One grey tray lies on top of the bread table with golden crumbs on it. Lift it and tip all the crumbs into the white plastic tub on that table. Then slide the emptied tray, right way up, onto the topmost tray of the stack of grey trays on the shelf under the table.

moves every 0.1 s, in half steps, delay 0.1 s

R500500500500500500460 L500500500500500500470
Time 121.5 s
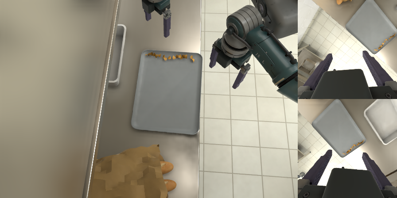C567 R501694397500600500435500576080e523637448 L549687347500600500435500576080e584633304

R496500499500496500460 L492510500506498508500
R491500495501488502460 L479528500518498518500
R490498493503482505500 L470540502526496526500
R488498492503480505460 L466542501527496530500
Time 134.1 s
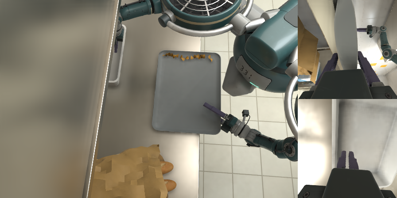C567 R449775427483599501402483508007e513714439 L548792365419500559500400500050e618746307

R504536499
hold
hold
R498500501
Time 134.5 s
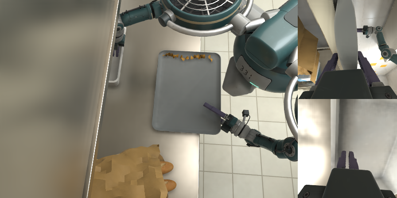C567 R449782427483599501402483508007e514717437 L548792365419500559500400500050e618746307

hold
hold
hold
hold
Re502510493
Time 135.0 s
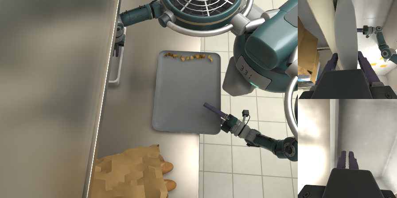C567 R449782427483598501402483508007e514717437 L548792365419500559500400500050e618746307

hold
Re502518489
R502500499 L500500500498500501495
R518502498e515520514
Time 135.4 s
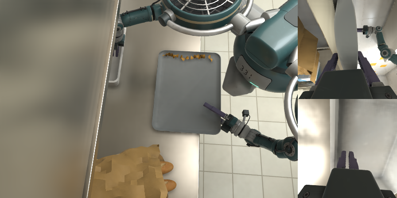C567 R449782427483598501402483508007e514719436 L548792365419500559500400500050e618746307

R535500498e527518535 L500500500500500500500
R548500498e531512546 L500500500500500500495
R547500496 L500500500500500500495
R549500495 L500500500500500500495
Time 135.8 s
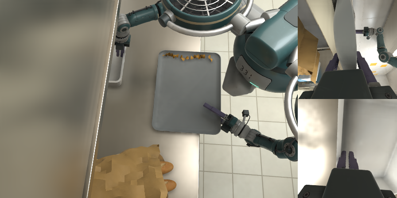C567 R456782427482598502402482508007e519722442 L548792365419500559500400500040e618746307

R549500495 L500500500500500500495
R549500495 L500500500500500500495
R548500498 L499494498500500500495
R547500496 L497468486499498498495
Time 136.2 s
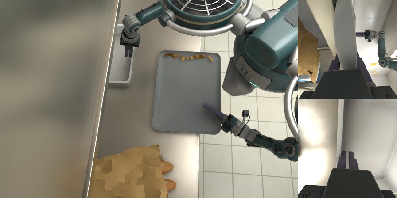C567 R466782426482598502402482508007e525722450 L548792365419500559500400500030e618746307

R547500496 L497440473497498497495
R547502494 L496422465495498498495
R547502496 L493416462495500498495
R547502496 L489416457495500498500
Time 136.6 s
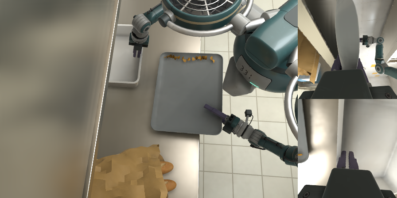C567 R476782425482598501402482508007e531723455 L547780359419505558497400504022e622740297

R547500496 L482418451496500499495
R547500496 L477418442494500500500
R547500496e527500516 L470418434494500500500
R547500496e528500513 L468420429493498498495
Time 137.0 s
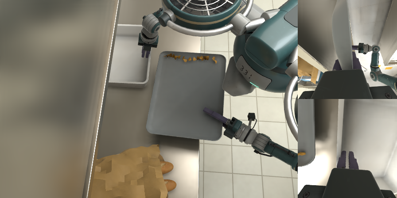C567 R485782424482598501402482508007e538724458 L544764348419511558494401510018e628728287

R547500496 L468428433495498498500
R547500496 L480450456498498501500
R547502496
R548500498
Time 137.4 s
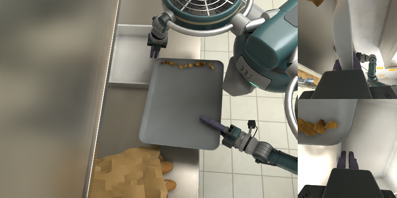C567 R495782423482598501402482508007e545725461 L539753337419516557491402515018e628714280

R544500497
R527500497
L498498501
hold
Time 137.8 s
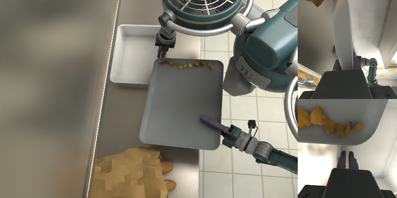C567 R502782423482598501402482508007e550726463 L539753337419516556491401515018e629714280

hold
hold
R486468503500500494500 L459480510498498501500
R474438505500500489500 L421464522493496498500
R464426506500500489500 L411456532493498498500
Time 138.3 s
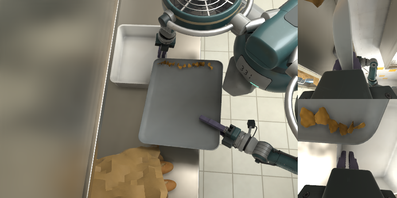C567 R502780423484599501402484508007e549725463 L536752337419517556490402516018e627715280

R475440507499498490500e455468499 L429464527496498499500
R479448506499500490500e458458502 L436466523496496501500
R473448503497500491500e461466497 L425462523496494501500
R468446499492500488500e463474492 L414456527494494500500
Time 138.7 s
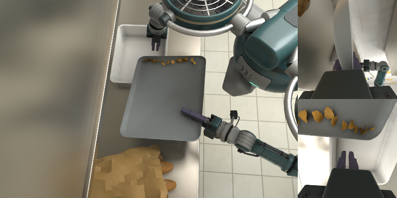C567 R496767424492600501401491508007e539719462 L520745342418523553487404523018e619727287

R466458493483502487500 L417450530490496497500
R466474489476504487500 L433446532488498496500
R467492484473504489500 L459442534483500493500
R468502482469504490500 L481440535478500493500
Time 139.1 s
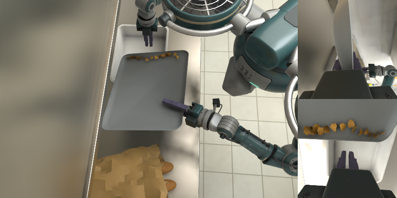C567 R489758423500600490400501509007e532714460 L504736348418531548483406531018e602727294

R470508481466504489500 L497436533476502494500
R467508480466504489500 L506434534474504492500
R467506478466504489500 L510434535473506490500
R467506480464504489500 L510434535476504492500
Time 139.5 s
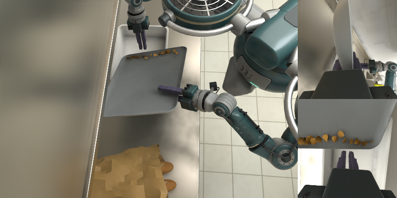C567 R483759419509594468401513510007e529713458 L502724354422546541476416548018e589716297

R468506482466504489500 L510436533476504492500
R469504484469504490500 L511438530476504492500
R467502486472506493500 L507454521483502495500
R471504489474506492500e469508460 L503478509494500500500
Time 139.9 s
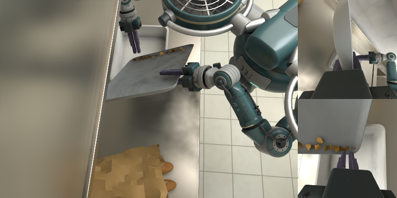C567 R477760415515583446403523508007e523710454 L505711361428561533471430565018e580699302

R476504487476504494500
R483500489483502495500 L498498501
hold
hold
